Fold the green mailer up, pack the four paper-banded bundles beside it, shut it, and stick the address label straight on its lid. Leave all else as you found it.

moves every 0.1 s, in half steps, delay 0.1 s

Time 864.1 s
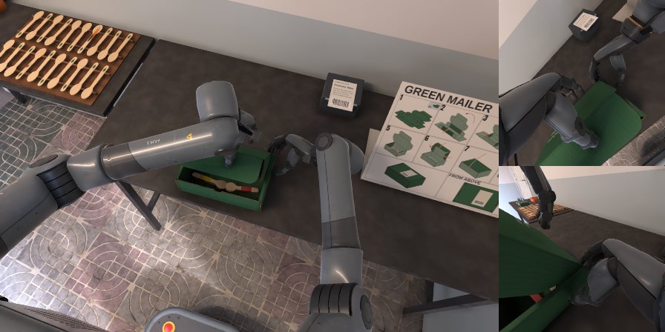C561 R516703365438577484474500597056t516510624i527583625m506583625r484583621e537654259 L491678358489596476459473413085t517507623i528406625m506405625r483405621e402645314

L502540508t501490502
Lt501487502
Lt502484503
Ri500496500 Lt503483503
L500504500t503483503
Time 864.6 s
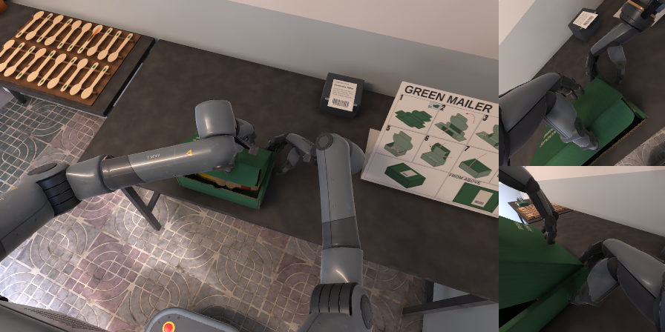C561 R516703366438577484475499597057t516510624i527586625m506583625r484583621e537654259 L491685359490597479458477412087t515508622i528406625m506405625r483405621e400648312

Ri500495500 Lt503482502
Ri499494499 Lt503482502
L502506501t504482502
Ri499493500 L499514495509502496500
Ri499493500 L496526484519506490500t504484501
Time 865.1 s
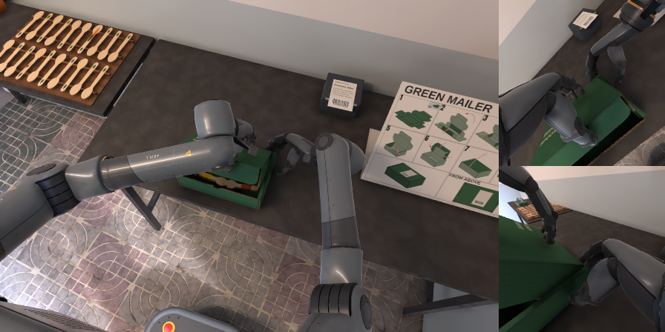C561 R516703366438577484475500597057t516510624i527585624m506583625r484583621e537654259 L491685358490597480458478412081t516503623i528406625m506405625r483405621e399649312

L494532483526506487500
Ri499493500 L495532488529502486500t503484501
Ri499492500 L497534494529498486500
L499536495529500486500
Ri499493500 L497528494521500491500t501491501
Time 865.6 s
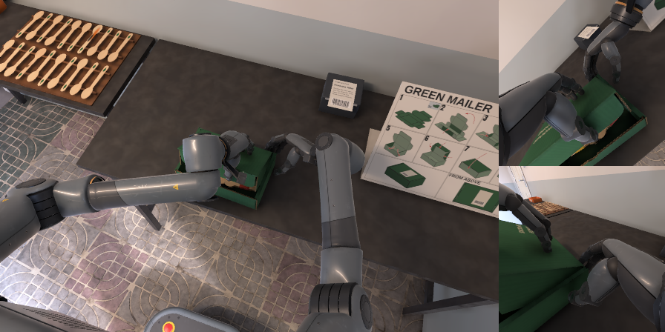C561 R516703366438577484475500597057t516510624i527583625m506583625r484583621e537654259 L490692355500600500454500411075t518496624i528405624m506405625r483405621e390656307

L498518496509500496500t501493501
Lt500494501
Lt500495501
Lt500496501i500501501
hold
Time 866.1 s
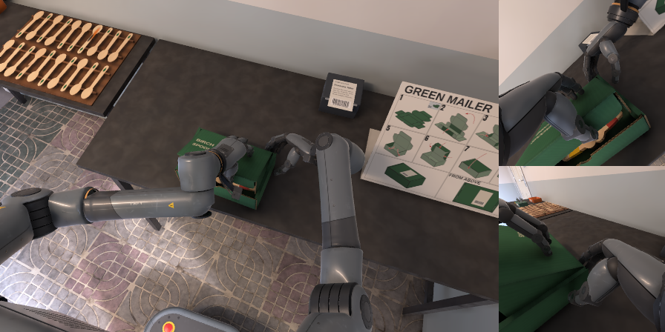C561 R516703366438577484475500597056t516510624i527583625m506583625r484583621e537654259 L490695354505599510454511412076t518497624i528404624m506404624r483405621e387658304

Lt500495501
Lt499495501i500502500
hold
Lt499497500i500500501r500502500
Lt499494500i500501500m500502500r500505500
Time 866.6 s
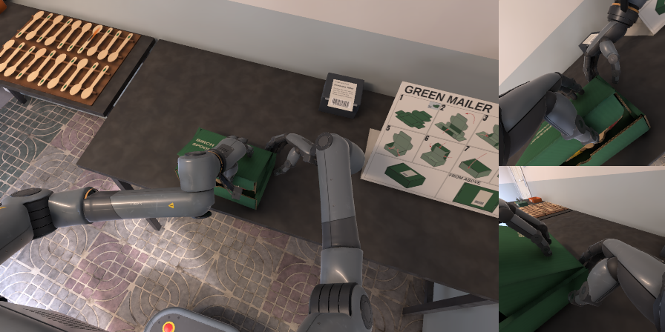C561 R516703366438577484475499597056t516510624i527583625m506583625r484583621e537654259 L490695354505599510454511412080t518501624i528405625m506405624r483405621e387658304

L499508502t500490501i500504501m500503500
L498512492495502504500t500493501i500503500m500502500
L497518477489502507500e518490513
L492522465482502511500e518490513
L490524462476502514500
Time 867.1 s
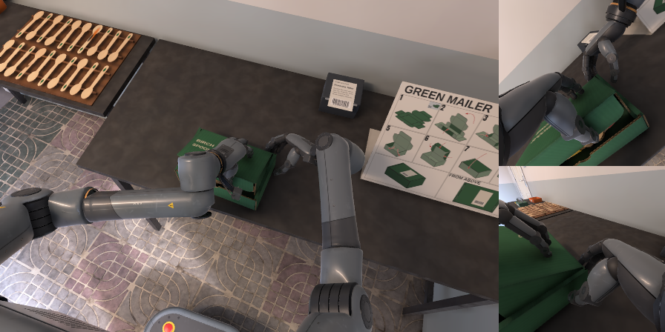C561 R516703366438577484475500597055t516510624i527580625m506583625r484583621e537654259 L490695353504600507454508412082t518500624i528402625m506402624r484410621e387658304

Ri500500499 L488526468470502515500t499493501i499507501
Ri500505500 L491526476469502517500t499491501m500510501
L495522485476500514500t499490501i499508502
Ri500505501 L499510495489500507500t500493500i500504501m500506501r500495500
Lt500508499i500498500m500500501
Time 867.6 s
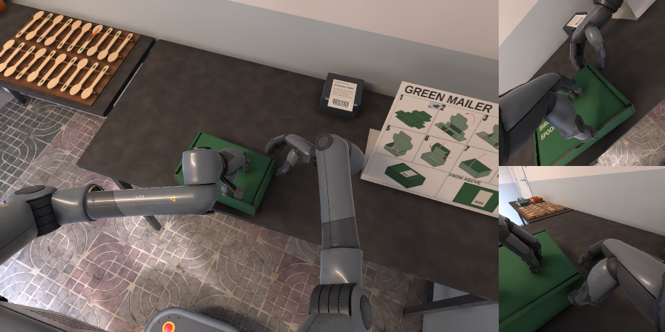C561 R516703365438577484474500597055t516510624i527581624m506583625r484583621e537654259 L488698346495599489454488412072t517494625i528407625m506405624r484410621e390657305

Ri500501500 Li500498499
hold
hold
L498502499500500500500m500498501
hold
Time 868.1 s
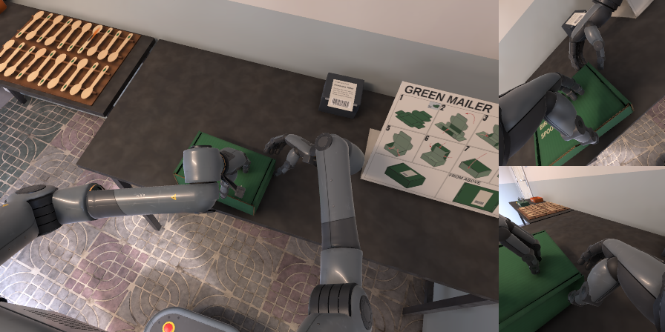C561 R516703365438577484474500597056t516510624i527583625m506583625r484583621e537654259 L487698346494599488454487412079t517501624i528405625m506406624r483405621e390657305

L500502500i500501500m500498501
hold
Lm500497500
hold
hold
L499508497497500501500m500497500
